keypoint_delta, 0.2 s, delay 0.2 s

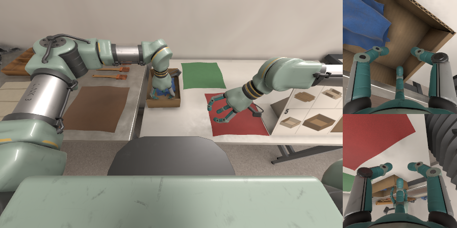R 192 415 274, -42 91 7, -80 -33 -49, 40, tips 0 -28 147, 25 14 147, -24 14 147. L -45 464 416, -1 100 6, 86 3 -51, 56, tips 0 36 147, 31 -18 147, -31 -18 147. Base. Head 0 57. Camera 1315, 0 84 54, 100 0 0

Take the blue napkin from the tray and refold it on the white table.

R500500500503501502496498498i500500500m500500500 L500497509494500505507502487t500495500i495503500m505503500 B500500500
